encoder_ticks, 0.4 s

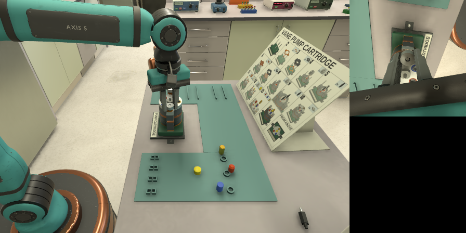R joints -12 -6 104 0 82 -98, 586 112 122, 0 0 -100, -94 -35 0, 24. Camera 609 -406 496, -1 78 -63, 100 0 -1
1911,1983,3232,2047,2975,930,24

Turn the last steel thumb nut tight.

1911,1983,3231,2047,2977,1177,14
